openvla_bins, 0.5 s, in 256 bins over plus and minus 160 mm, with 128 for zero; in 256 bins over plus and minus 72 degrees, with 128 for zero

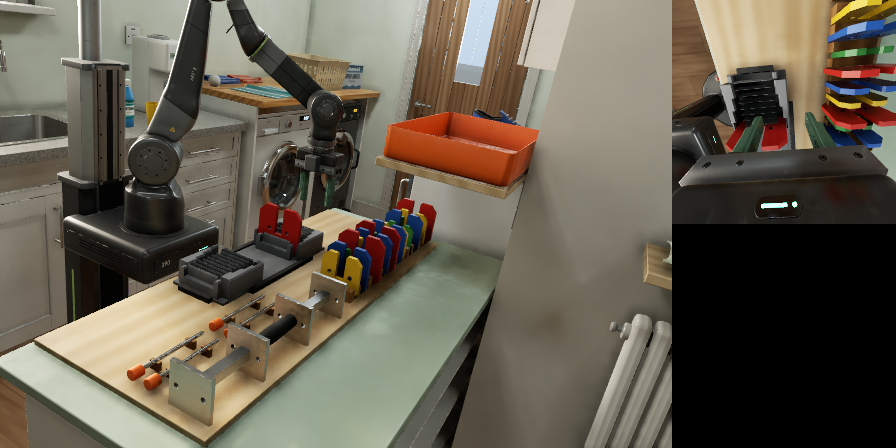R -50 -64 1320, -11 94 33, 87 25 -43, 60. Base. Camera 573, 14 -93 -35

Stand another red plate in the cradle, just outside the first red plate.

213 143 131 126 129 125 139 128 128 128
